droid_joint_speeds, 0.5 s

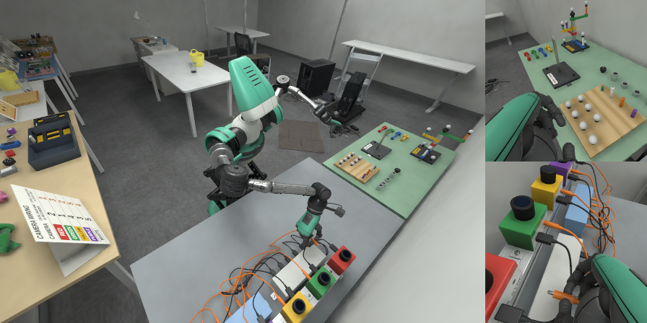R joints 122 40 -117 88 -100 93 -15, 607 -279 965, 45 7 -89, -34 -91 -24, 1, tips 18 34 106, 19 55 108, 6 45 62, -10 43 56, -22 42 51. L joints 60 117 -55 131 -121 54 -69, 440 470 990, 44 -20 -88, -42 -91 0, 14, tips 17 -27 107, 17 -68 108, 6 -43 74, -10 -40 66, -21 -39 59. Torso joints 213. Base. Camera 597 -765 1748, -44 59 -68, 79 61 2

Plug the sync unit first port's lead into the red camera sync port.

[-0.09, 0.00, 0.11, -0.29, 0.06, -0.22, -0.15, 1.00, 0.000, 0.009, -0.004, 0.000, -0.008, -0.004, 0.000, 0.000, 0.000, 0.000, 0.000, 0.000, 0.000, 0.000, 0.000, 0.00, 0.00, 0.00, 0.00, 0.00, 0.00, 0.00, 0.86, 0.000, 0.000, 0.000, 0.000, 0.000, 0.000, 0.000, 0.000, 0.000, 0.000, 0.000, 0.000, 0.000, 0.000, 0.000, 0.000, 0.000, 0.000, 0.000]
